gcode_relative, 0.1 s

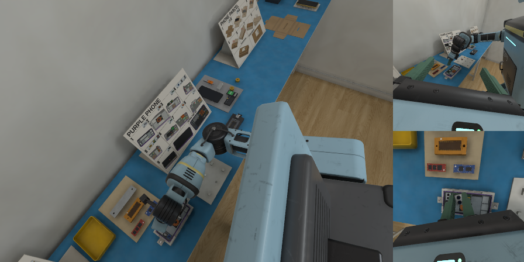R 511 5 936, 33 9 -94, 3 -100 -8, 17. L 341 329 1188, 29 -94 -16, -95 -26 -16, 110. Base. Camera 272 21 1760, 23 -44 -87, -95 -30 -10

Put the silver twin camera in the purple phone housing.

T1 G91 G1 X0.8 Y11.5 Z-3.7 A0.0 B0.1 C-4.1 S14.3
